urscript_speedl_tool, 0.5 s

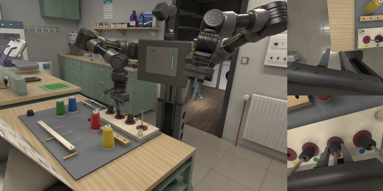R -121 411 974, 0 100 0, -73 0 68, 34. L 198 211 687, -18 98 -10, -49 0 87, 30. Base. Camera 476, 1 30 95, 100 -4 0

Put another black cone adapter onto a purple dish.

speedl(in_tool([0.001, -0.001, 0.002, 0.00, 0.00, 0.00]), a=5) # right
rq_move(148) # right
speedl(in_tool([0.000, 0.000, 0.000, 0.00, 0.00, 0.00]), a=5) # left
rq_move(186) # left
set_base([0.000, 0.000, 0.000])
